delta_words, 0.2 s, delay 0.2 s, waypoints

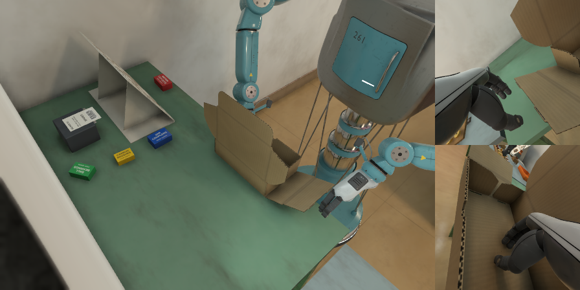R 119 833 711, 0 100 1, 1 1 -100, 26, tips 16 24 123, 21 65 124, 5 65 124. L 335 765 470, -18 98 1, 78 14 60, 49, tips 15 -15 124, 21 -79 126, 4 -79 125. Base. Camera 849, 1 74 67, 100 -2 0

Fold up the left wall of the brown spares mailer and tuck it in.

R right 3 down 15 away 1 tipnear 1 ccw 1 close 15t500508499i501499500m500500500 L left 10 down 10 away 10 tipaway 0 open 1t500499500i500500500m500501500 B500499500
